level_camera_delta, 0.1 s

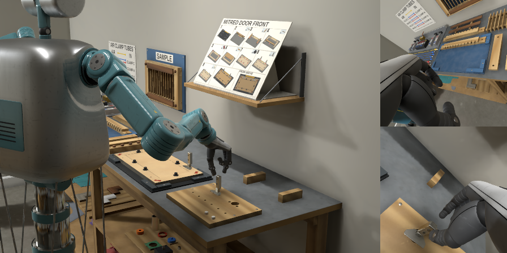R 99 575 1593, 0 100 0, 86 0 51, 15, tips 15 26 125, 15 68 126, 6 44 74. L -617 340 2057, 0 100 0, -17 0 -99, 21, tips 16 -22 106, 17 -72 108, 7 -44 74. Base. Camera 656, 0 25 97, 100 0 0

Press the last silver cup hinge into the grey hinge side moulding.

R499508501500500500499t500503500i500496500m500500500 L500500500500500500501t500500500i500500500m500500500 B500500500
